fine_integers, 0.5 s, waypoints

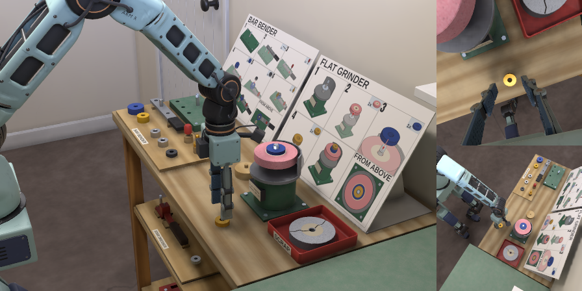R 511 -28 59, 0 0 -100, -11 -99 0, 58. Base. Camera 47 -1066 798, 36 81 -46, 91 -41 -2
51096,-2849,5900,-31349,1784,-12,5794,0,0,0

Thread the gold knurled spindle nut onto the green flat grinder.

51135,-2919,2308,-31355,1772,-47,5792,-9,12,0
